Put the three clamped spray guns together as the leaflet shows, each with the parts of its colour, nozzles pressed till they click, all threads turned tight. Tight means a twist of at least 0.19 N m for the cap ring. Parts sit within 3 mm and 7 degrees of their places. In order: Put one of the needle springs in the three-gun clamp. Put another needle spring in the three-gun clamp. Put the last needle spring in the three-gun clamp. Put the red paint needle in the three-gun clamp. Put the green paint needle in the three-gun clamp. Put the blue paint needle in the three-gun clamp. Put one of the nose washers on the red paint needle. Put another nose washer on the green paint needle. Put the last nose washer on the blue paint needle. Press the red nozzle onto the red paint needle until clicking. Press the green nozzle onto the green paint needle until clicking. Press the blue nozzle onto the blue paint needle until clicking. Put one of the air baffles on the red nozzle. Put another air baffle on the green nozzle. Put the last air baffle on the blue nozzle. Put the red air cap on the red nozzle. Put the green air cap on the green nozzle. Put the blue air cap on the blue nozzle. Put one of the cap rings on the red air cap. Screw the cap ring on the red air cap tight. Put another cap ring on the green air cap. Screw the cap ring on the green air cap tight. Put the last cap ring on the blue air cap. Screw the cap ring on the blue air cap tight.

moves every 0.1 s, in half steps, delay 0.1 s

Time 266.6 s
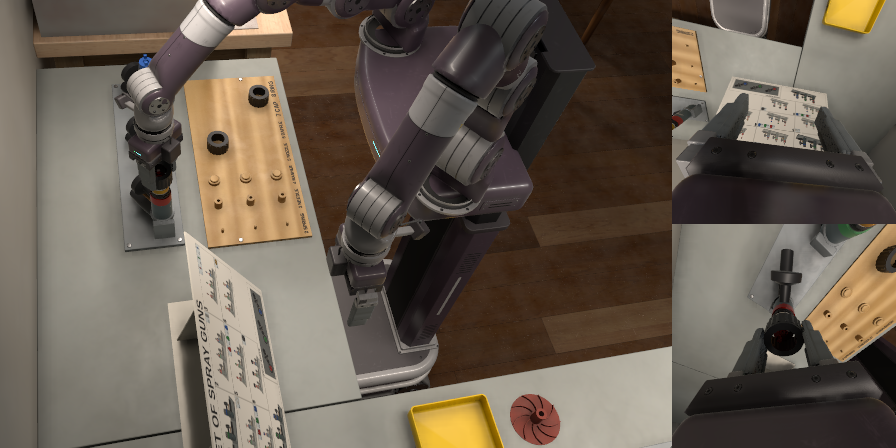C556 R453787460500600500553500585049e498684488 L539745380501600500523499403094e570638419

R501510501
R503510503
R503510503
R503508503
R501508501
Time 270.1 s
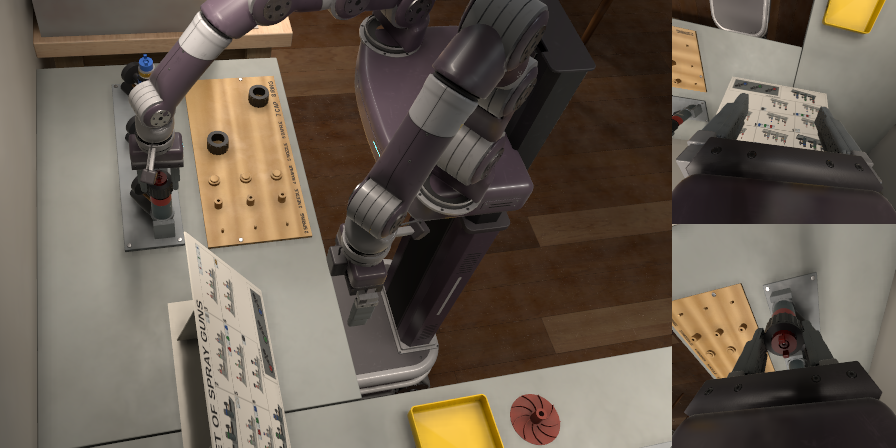C556 R453794460500600500400500502049e496690487 L540745380501600500523499403094e570638419

R501502501499610501500
R501502501500602500500
R501502501500566500500
R501502501499526501500
hold
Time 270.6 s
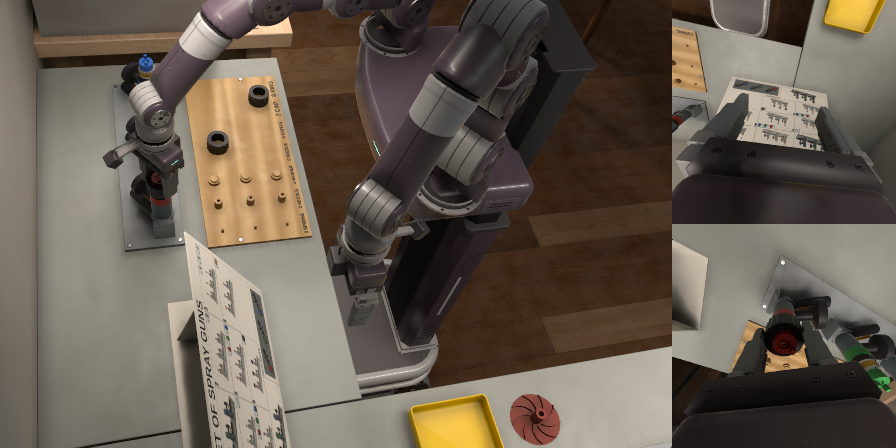C556 R453794460500600500425500566049e497689487 L539745380501600500523499403094e570638419

hold
R501498501
hold
hold
hold
R501500501500454500513
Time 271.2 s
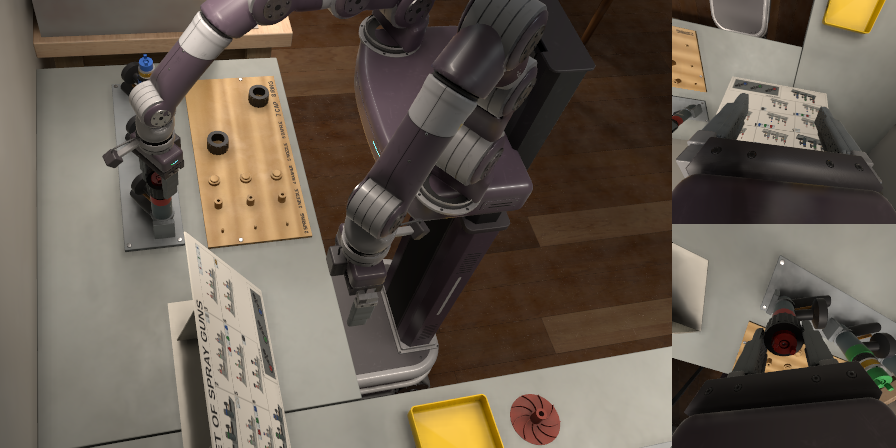C556 R453794460500600500425500566049e497689487 L539745380501600500523499403094e570638419

R501502501500408500500
R501502501500392500500
R500500503499390501500
R500498503499388501500
R503498503500390500500
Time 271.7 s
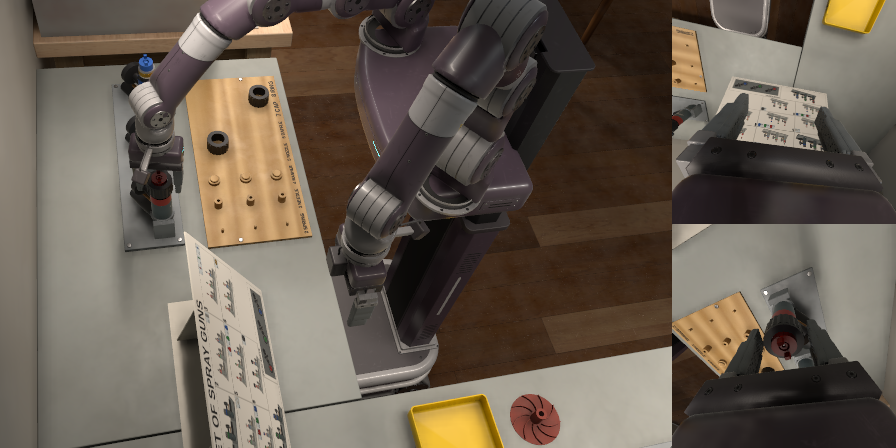C556 R453795460500600500403500477062e496690487 L539745380501600500523499403094e570638419

R503498503500390500500
R501498501500388500500
R501498501500388500500
R501498501500388500500
R501498501500390500500
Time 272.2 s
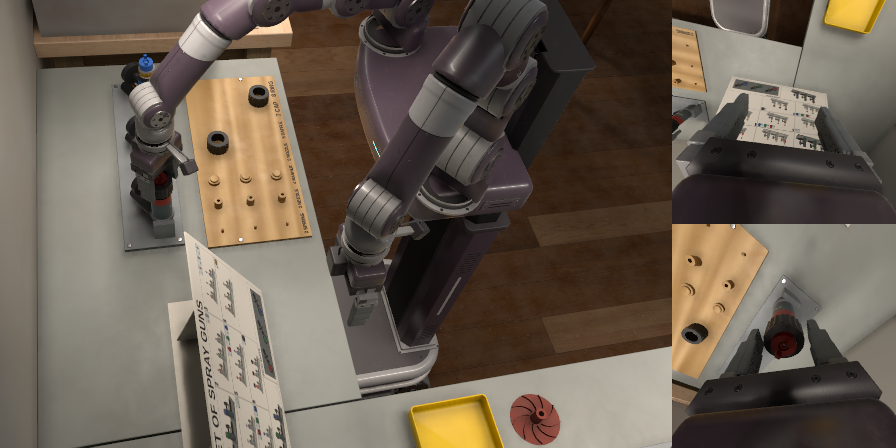C556 R453795460500600500470500405062e497690487 L539745380501600500523499403094e570638419

R501498501500390500500
R503498503499390501500
R501498504499388501500
R501498504500388500500
R501500501501390501500
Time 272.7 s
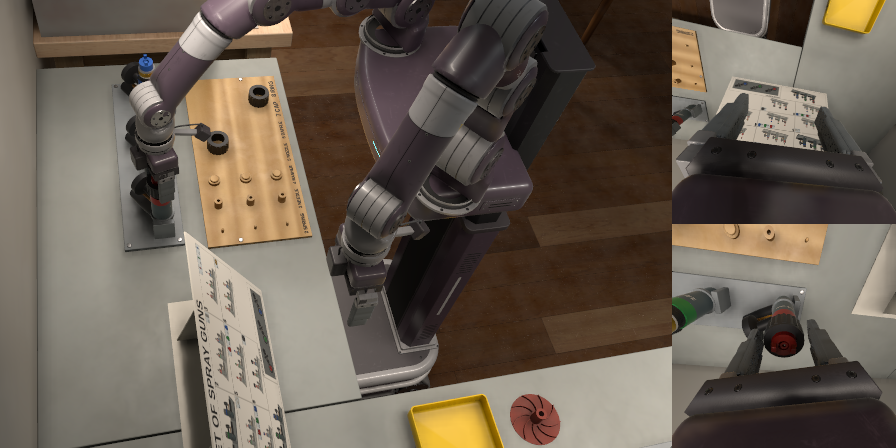C556 R453795460500600500567500425062e497690487 L539745380501600500523499403094e570638419

R501500501501390501500
R501498501500390500500
R503498503500390500500
R503498503500390500500
R501498501500388500500
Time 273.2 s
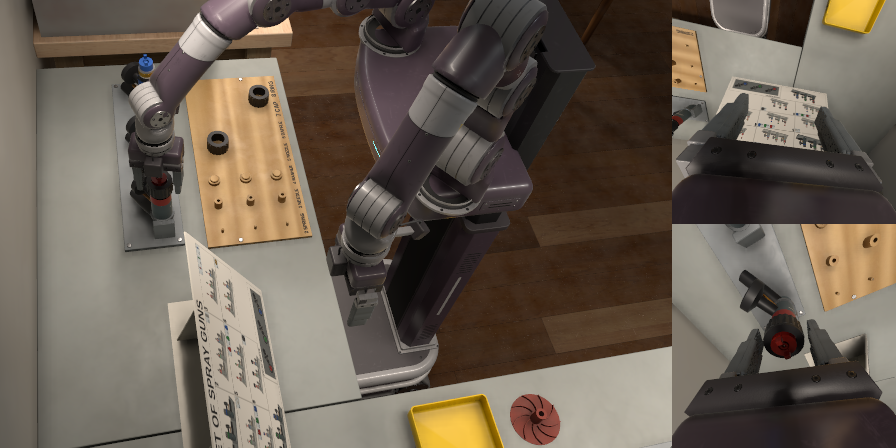C556 R453795460500600500598500519062e497690487 L539745380501600500523499403094e570638419

R501498501499390501500
R503498503499388501500
R503498503501404501483
R501498501501480501500
R501498501500564500500
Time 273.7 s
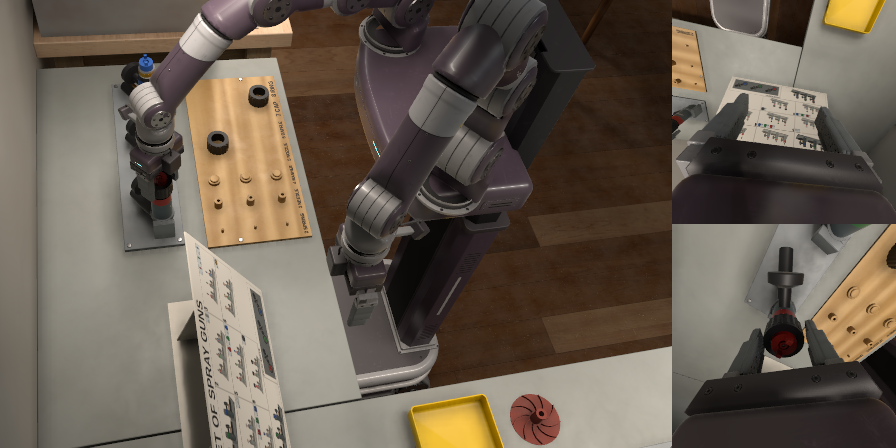C556 R453795460500600500559500581050e497690487 L539745380501600500523499403094e570638419

R501498501499604499500
R501498501500610500500
R501498501500612500495
R501498501500612500500
R501498501500612500500
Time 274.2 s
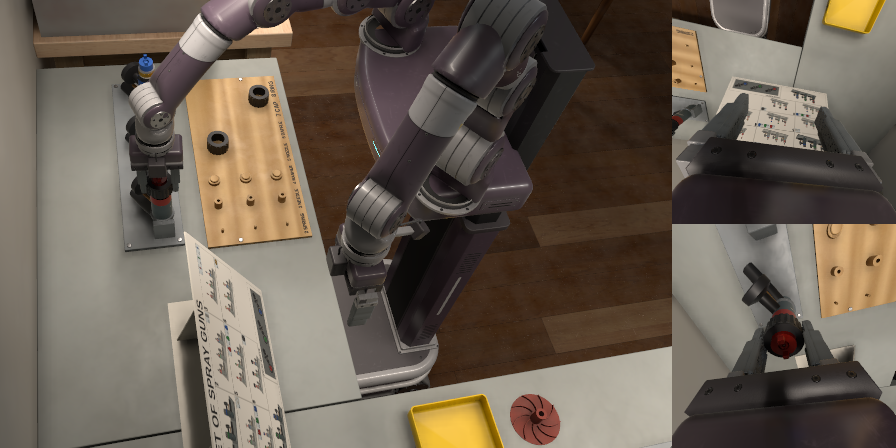C556 R453795460500600501600500494050e497690487 L539745380501600500523499403094e570638419

R503498503499612501500
R503498503499610501500
R503498503500610500500
R503498503500612500500
R503498503500610500500
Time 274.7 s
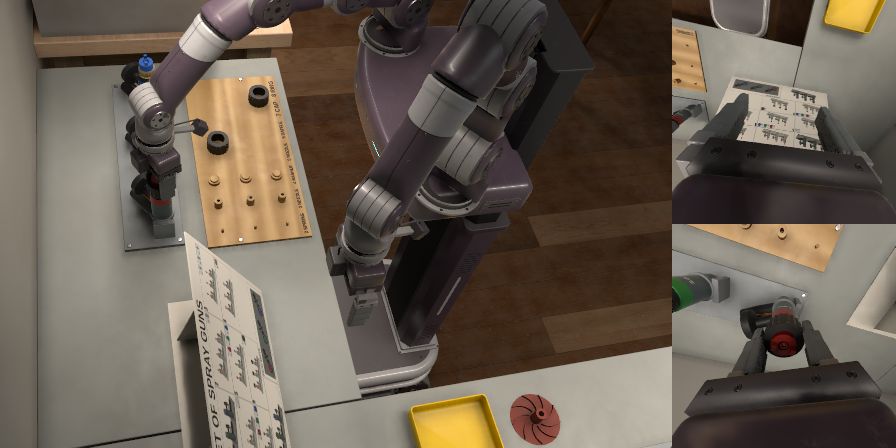C556 R453795460500600500546500411050e497690487 L539745380501600500523499403094e570638419

R503498503500610500500
R503498503500610500500
R503498503500612500500
R503498503500610500500
R503498503500610500500
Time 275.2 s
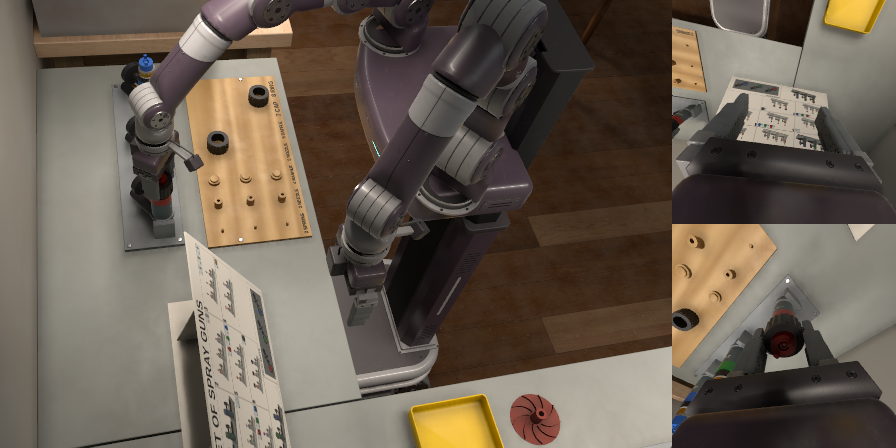C556 R453795460500600500447500415050e497691487 L539745380501600500523499403094e570638419

R501498501500610500500
R501498501500612500500
R501498501499612501500e496494498 Le499502499
R501498501499610501500
R501498501500612500500
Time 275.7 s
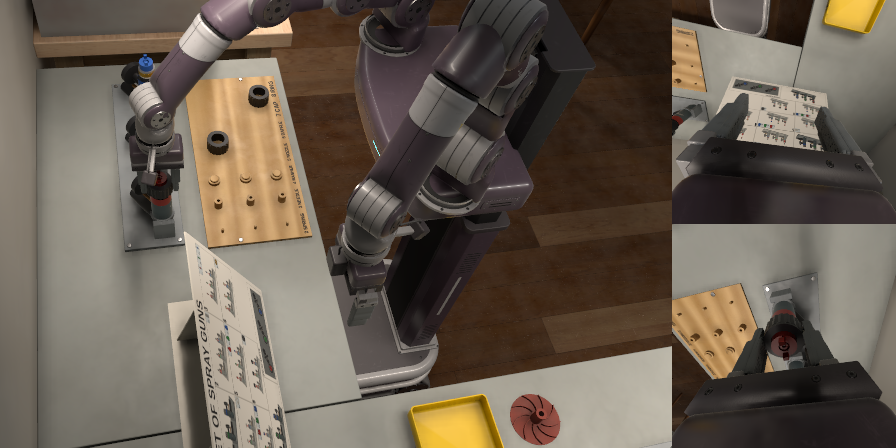C556 R453795460500600500400500502050e496690487 L539745380501600500523499403094e570638419

R501498501500610500500
R501498501499602501500
R501498501499566501500
hold
R501498501500504500500
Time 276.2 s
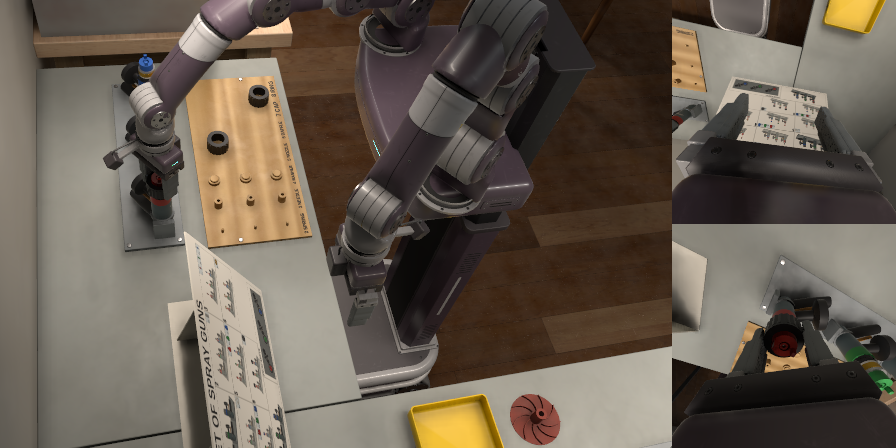C556 R453795460500600500425500566050e497690487 L539745380501600500523499403094e570638419

hold
hold
hold
hold
hold
R500498500
hold
hold
R501498501
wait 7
R501498501500454500512
R500498500499408501500
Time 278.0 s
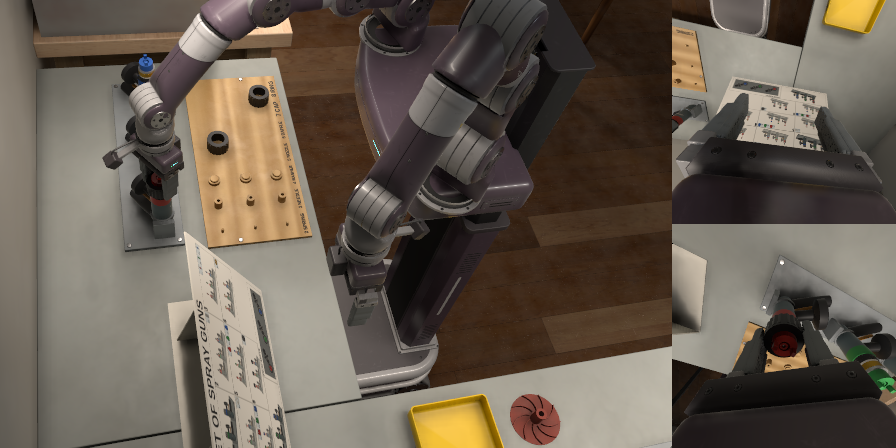C556 R453795460500600500417500556062e496690487 L539745380501600500523499403094e570638419

R501498501500390500500
R501498504500388500500
R501498504500388500500
R500498503500390500500
R501498501500390500500
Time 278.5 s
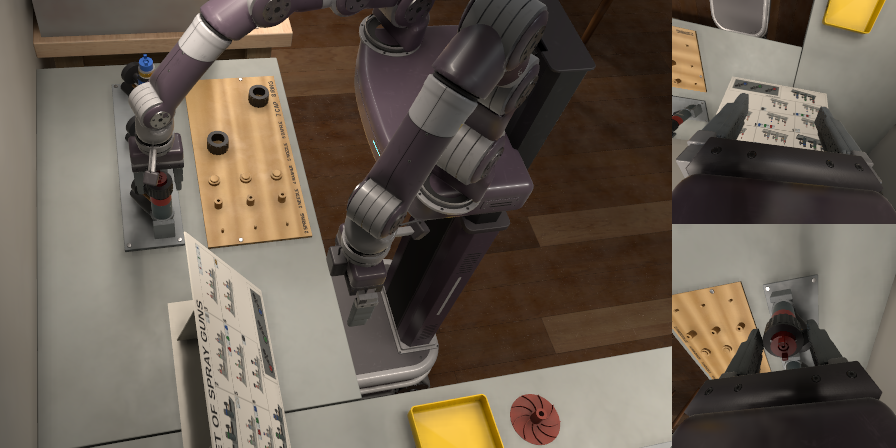C556 R452795460500600500409500458062e496690487 L539745380501600500523499403094e570638419

R501498501500388500500
R501498501500390500500
R503498503500390500500
R503498503500390500500
R501498501500390500500
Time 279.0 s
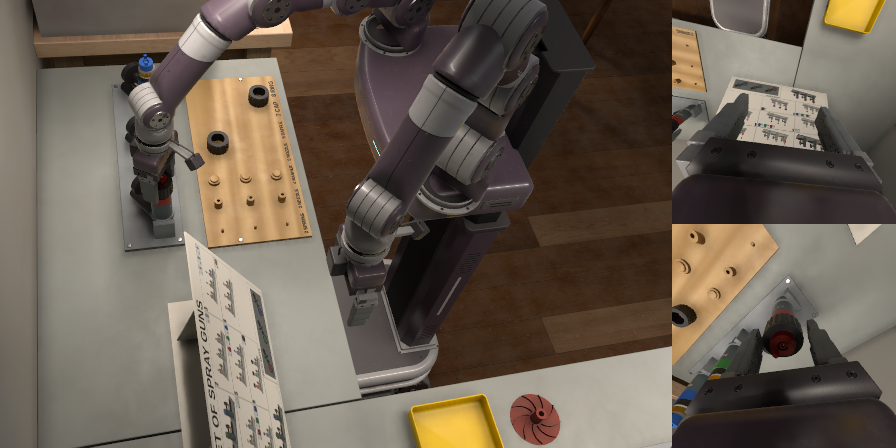C556 R452795460500600500490500401062e497690487 L539745380501600500523499403094e570638419

R501500501500388500500
R501500501500388500500
R503498503500390500500
R503498503500390500500
R501498501500388500500
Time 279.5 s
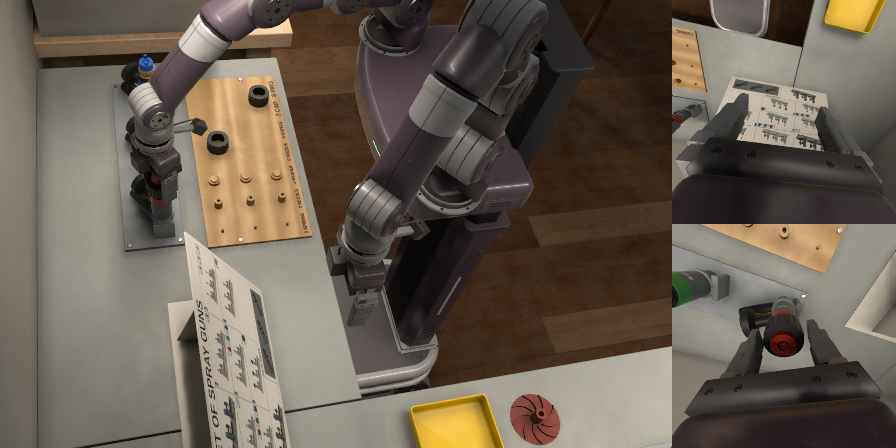C556 R453795460500600500580500440062e497691487 L539745380501600500523499403094e570638419

R500498503499388501500
R503498503499388501500
R503498503500390500500
R501498501501390501500
R501498501501390501500
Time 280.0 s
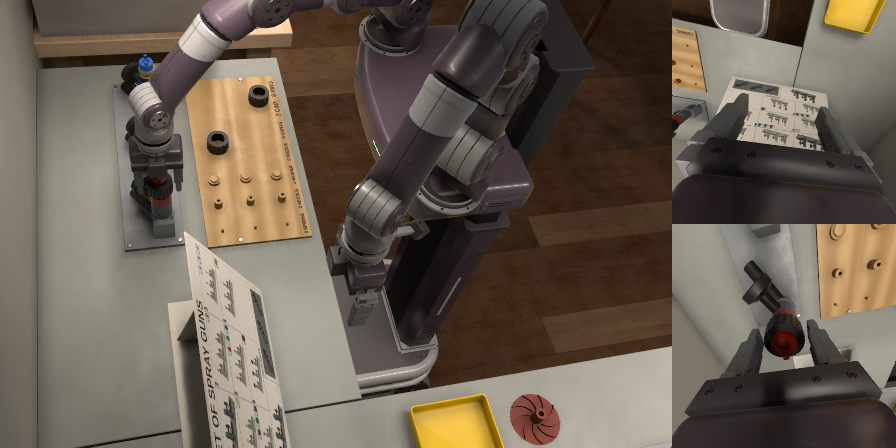C556 R452795460500600500592500538062e497691487 L539745380501600500523499403094e570638419

R503498503500390500500
R503498503500404500483
R500498503499482501500
R499498501499564501500
R499498501500604500500
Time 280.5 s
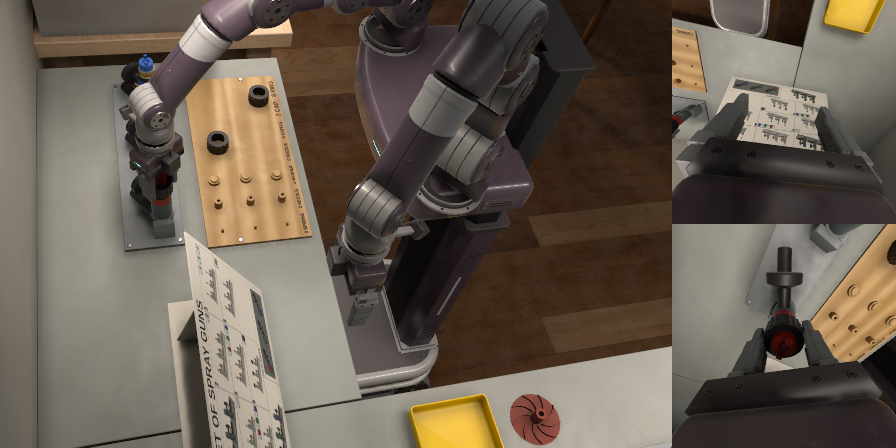C556 R453795460500600500572500570050e497691487 L540745380501600500523499403094e570638419

R499498501499612501500
R499498501499612501500
R499498501500612500500
R499498501500610500500
R499498501499610501500
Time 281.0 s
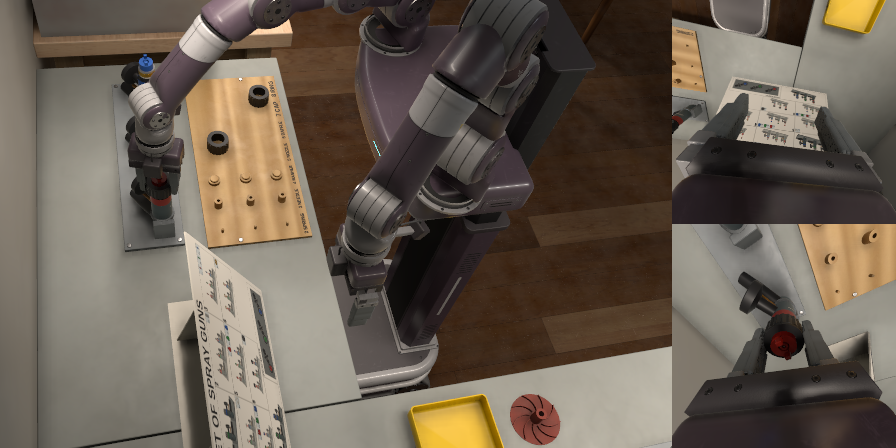C556 R453795460500600500597500474050e497691487 L540745380501600500523499403094e570638419

R500498503500612500500
R500498503500612500500
R501498501500610500500
R501496501500612500500
R501496501500610500500
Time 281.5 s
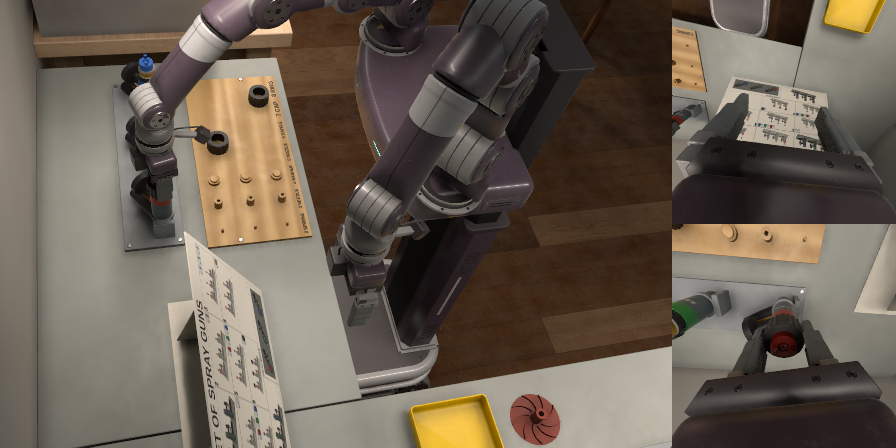C556 R453795460500600500527500404050e497691487 L539745380501600500523499403094e570638419

R501496501500612500500
R501496501500612500500
R501496501500612500500
R501496501500612500500
R501496501500612500500
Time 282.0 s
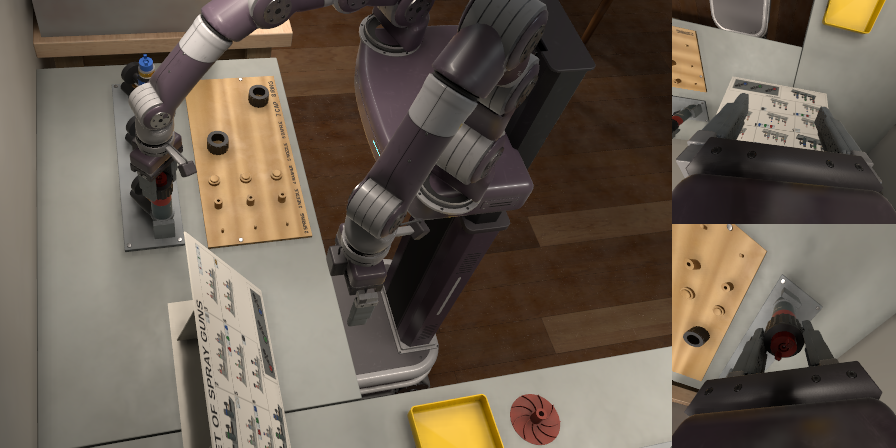C556 R453795460500600500431500427050e497691487 L539745380501600500523499403094e570638419

R500496500500612500500
R500496500500610500500
R500496500500610500500e496496498 Le499502499
R500496500500612500500
R500496500500612500500
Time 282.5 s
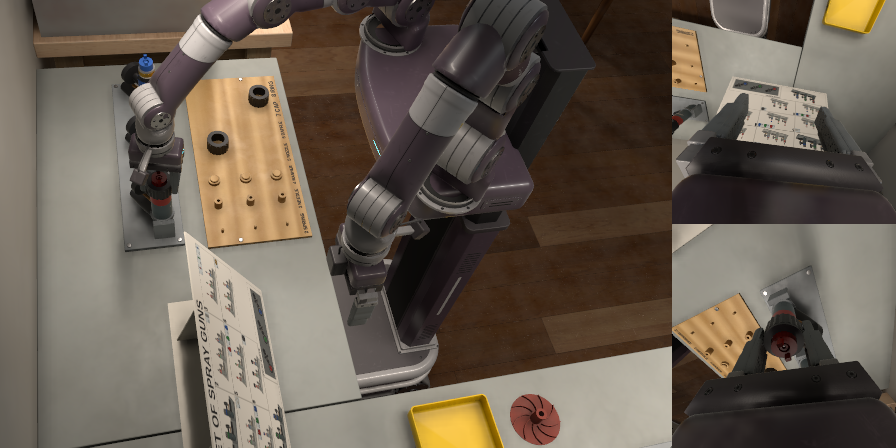C556 R453796460500600500403500522050e496691487 L539745380501600500523499403094e570638419

R500496500500602500500
R500496500499564501500
R500496500499524501500
hold
hold
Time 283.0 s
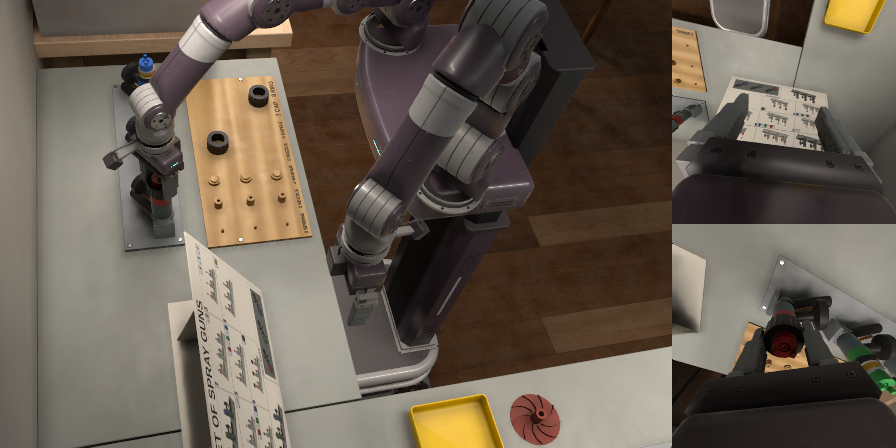C556 R453796460500600500425500566050e497691487 L539745380501600500523499403094e570638419

R499496501500456500512
R499496501500410500500
R503500503500392500500
R503500503499390501500
R503498503500390500500
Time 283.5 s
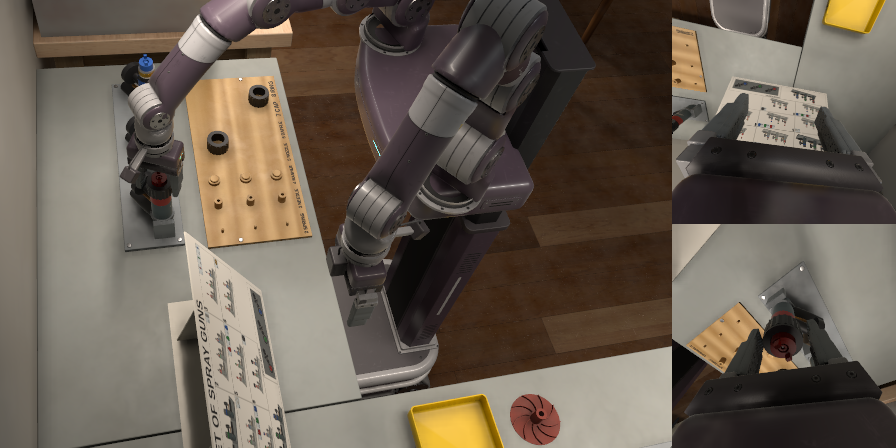C556 R452795460499600500400499499062e497691487 L539745380501600500523499403094e570638419

R503498503500390500500
R503498503500392500500
R503498503500392500500
R501498501500392500500
R501498501500390500500
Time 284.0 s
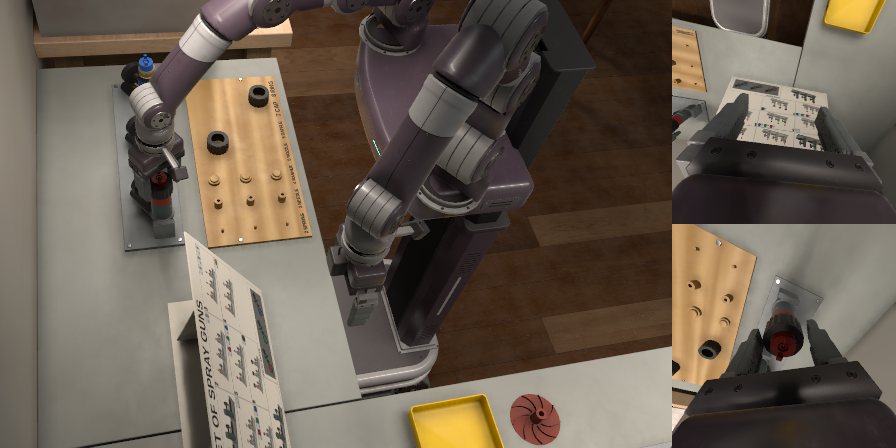C556 R452795460500600500448500415062e497691487 L539745380501600500523499403094e570638419

R503498503500390500500
R500498503500392500500
R500498503500392500500
R501498501500392500500
R501498501500392500500
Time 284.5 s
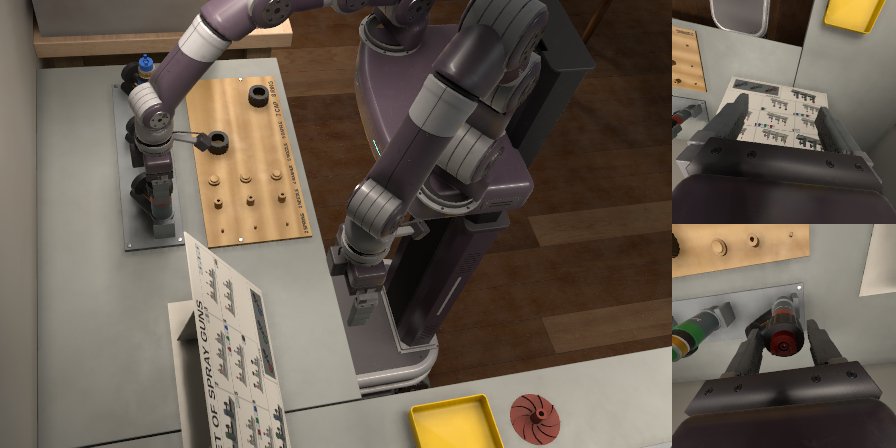C556 R452795460500600500546500411062e497691487 L539745380501600500523499403094e570638419

R501498501500392500500
R503498503501392501500
R503498503500392503500
R501498501499390501500
R501498501500390500500
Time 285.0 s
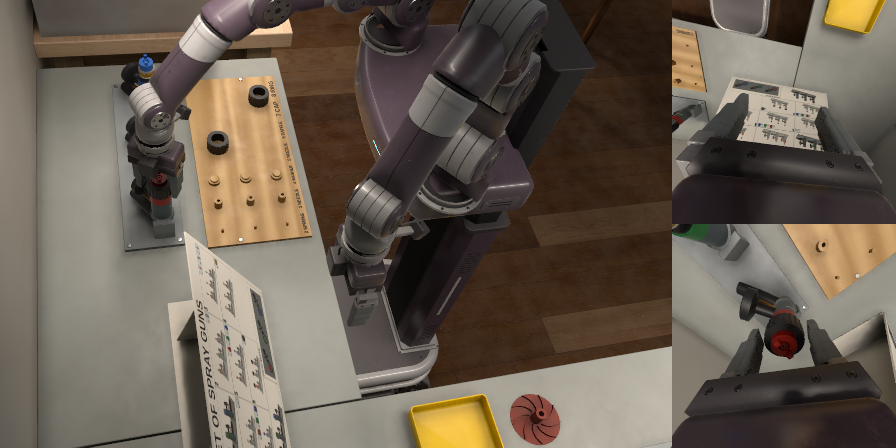C556 R452795460500600500600500492062e497691487 L539745380501600500523499403094e570638419

R503498503500392500500
R503498503500392500500
R503498503500392500500
R501500501501392501500
R501498501500390503500
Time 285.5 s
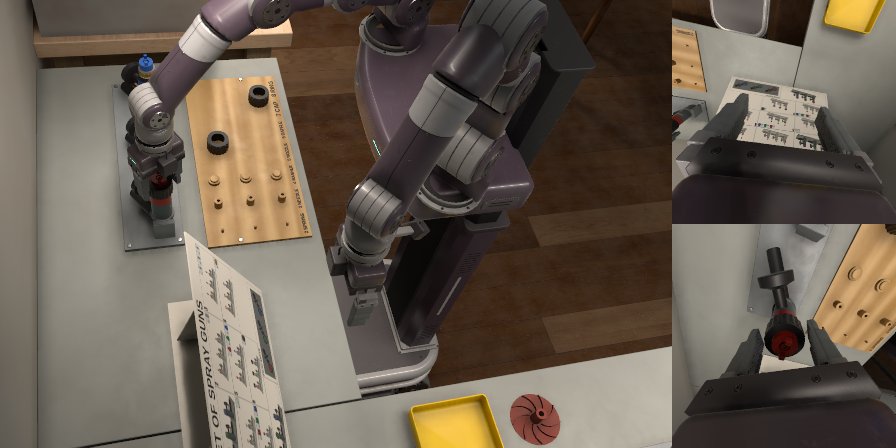C556 R453795460500600500560500580062e497691487 L539745380501600500523499403094e570638419

R501498501499390501500
R501498504500390500500
R501498504500398500500
R501498501500438500500
R501498501500476500500
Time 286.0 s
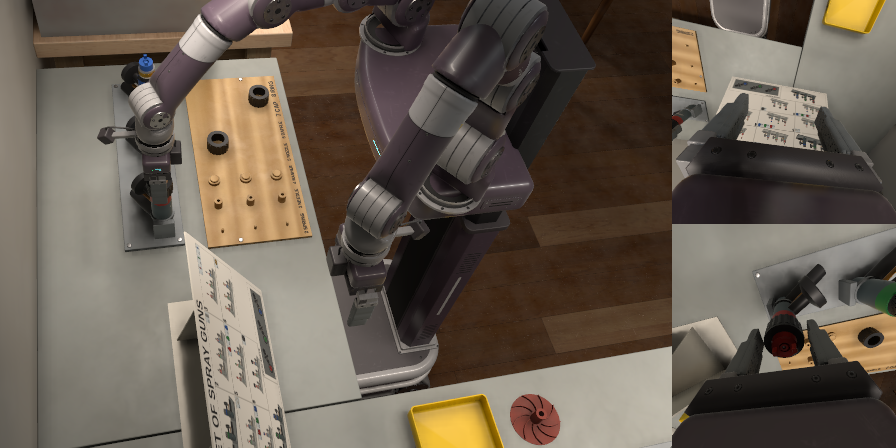C556 R452795460500600500476500597062e497691487 L539745380501600500523499403094e570638419

hold
hold
R503498503500546500483
R503498503500590500500
R501498501500608500500
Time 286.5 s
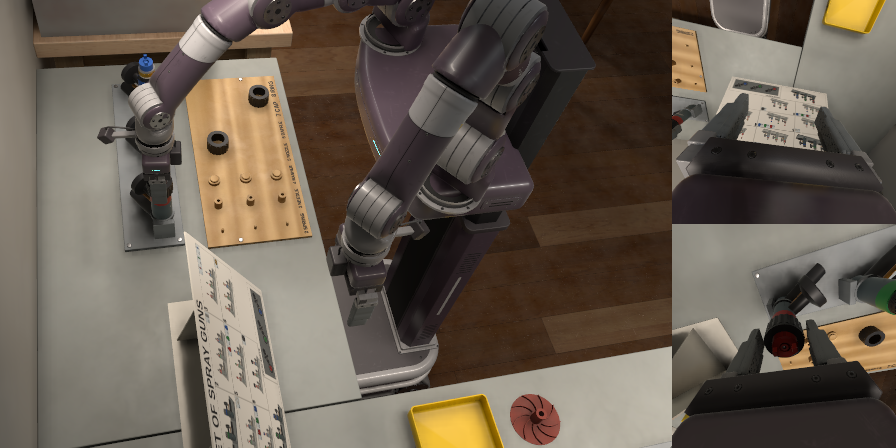C556 R453795460500600500506500600050e497691487 L539745380501600500523499403094e570638419

R501498501500610500500
R501498501499608501500
R501498501500608500495
R500498500500610500500
R500498500500608500500
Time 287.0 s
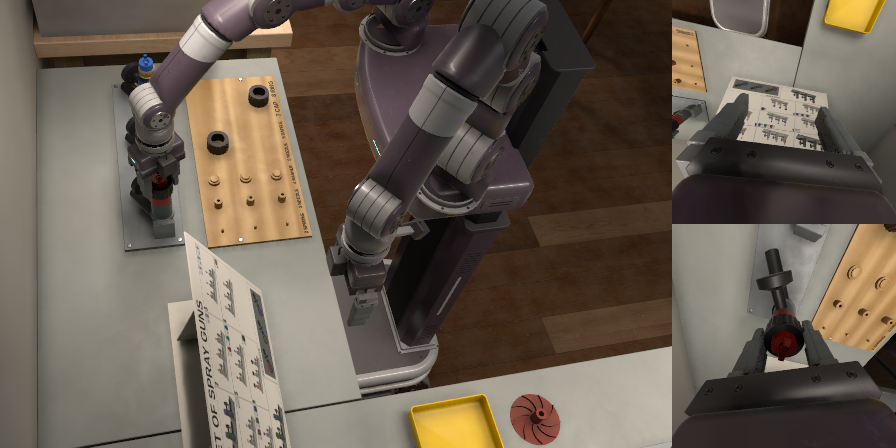C556 R453795460500600500588500547050e497691487 L539745380501600500523499403094e570638419

R500498500500608500500
R500498500500608500500
R500498500500608500500
R500498500499608501500
R500498500499610501500
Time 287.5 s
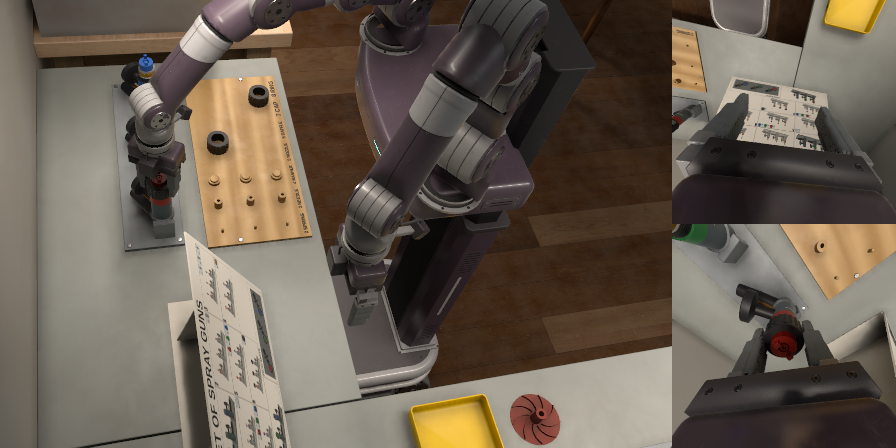C556 R453795460500600500587500451050e497691487 L539745380501600500523499403094e570638419

R500498500500608500500
R500498500500608500500
R499498501499608501500
R499498501499610501500
R499498501500608500500
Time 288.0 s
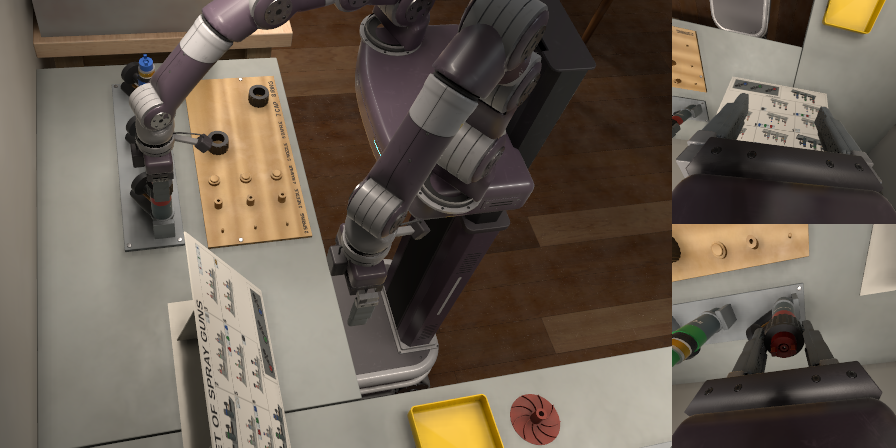C556 R453796460500600500505500400050e497692487 L540745380501600500523499403094e570638419

R499498501499608501500
R499498501499610501500
R499498501500608500500
R499498501500608500500
R499498501500608500500
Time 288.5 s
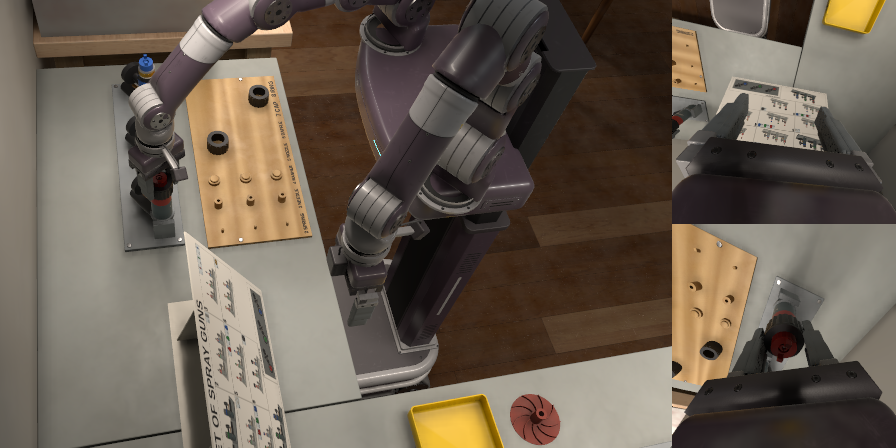C556 R453796460500600500418500443050e497692487 L540745380501600500523499403094e570638419

R499498501500606500500
R500498503500590500500
R500498503500572500500
R500498503500562500500
R499498501500556500500
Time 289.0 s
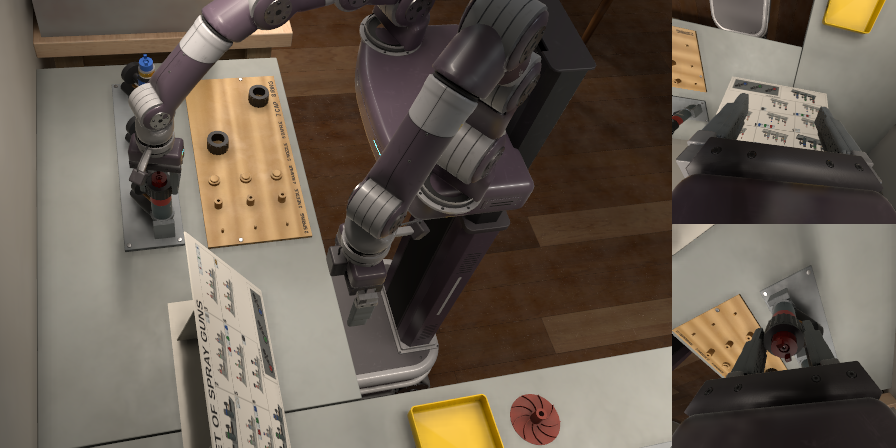C556 R453796460500600500401500513051e497692487 L539745380501600500523499403094e570638419

R500498500500536500500
hold
hold
hold
R501498501500500500500
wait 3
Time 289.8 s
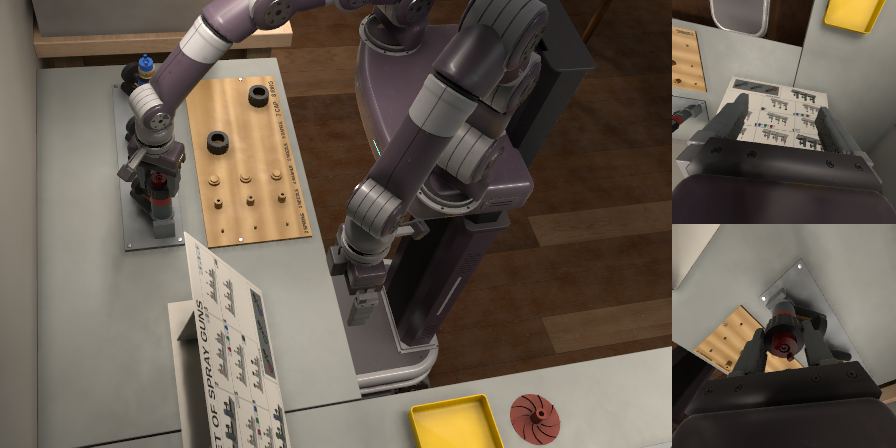C556 R453796460500600500404500527049e497692487 L539745380501600500523499403094e570638419

R501498501500500500515
hold
hold
hold
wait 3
R500484503499494501500
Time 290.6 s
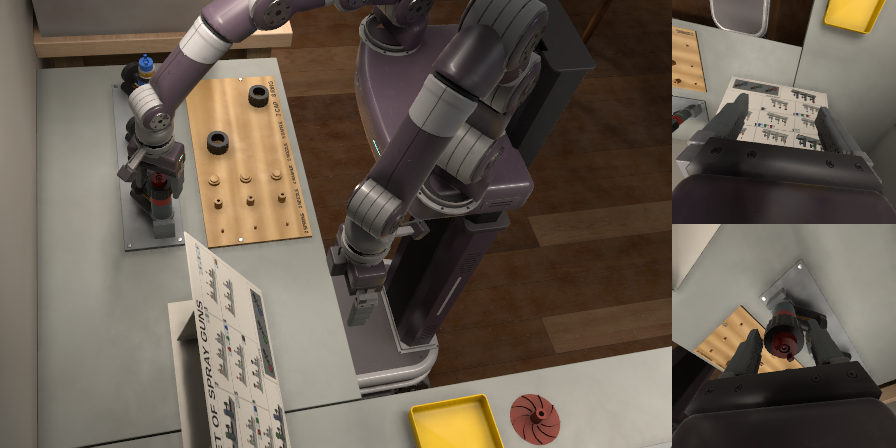C556 R453796460500600501404500527064e497692487 L539745380501600500523499403094e570638419

R500466503499484501500
R501444504500474500500
R505428509500468500500
R511422523500464500500
R520428542500462500500
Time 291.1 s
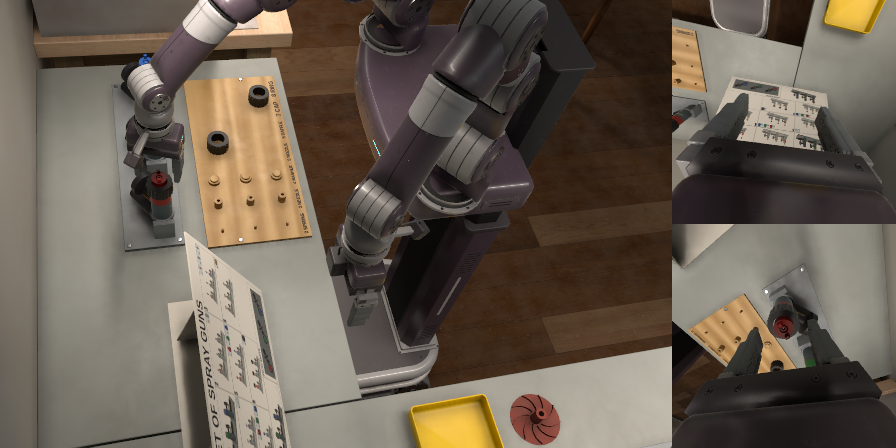C556 R453781462499600500400499503064e500680490 L539745380501600500523499403094e570638419

R527452563500462500500
R533482582501464499500
R534510589501464499500
R536530587501464499500
R536542584501464499500
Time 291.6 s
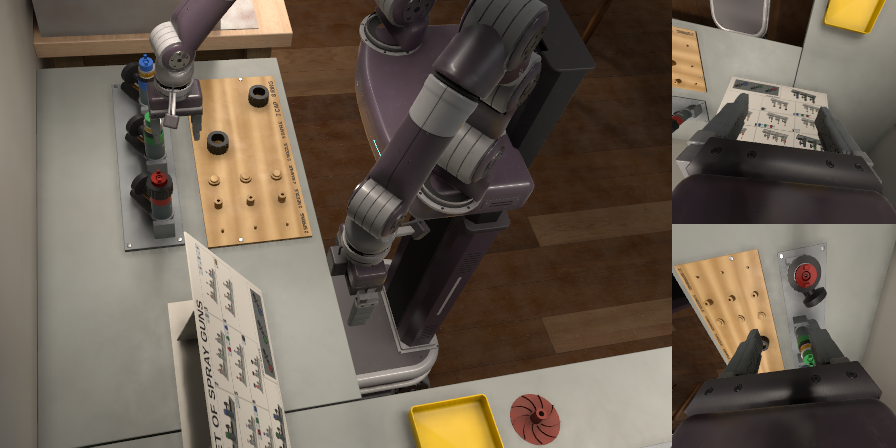C556 R461778481499600500405499469064e504668501 L539745380501600500523499403094e570638419

R534550583501462499500
R532556580500464500500
R532558577501464501500
R531562573501464501500
R529566569501464501500
